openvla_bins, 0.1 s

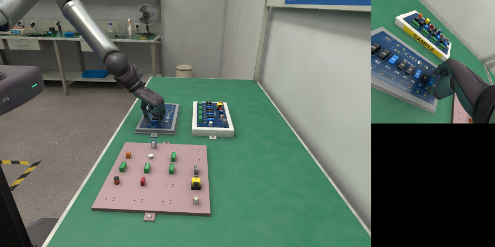R -117 -15 910, -1 89 45, 100 4 -5, 15, tips 14 26 124, 16 67 125, 7 45 62, -10 43 56, -22 41 51. Base. Camera 422, 2 -89 -45

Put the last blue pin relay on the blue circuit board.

127 120 133 128 128 128 45 128 128 128 128 128 128 128 127 130 128 128 130 128 128 130 128 128 128
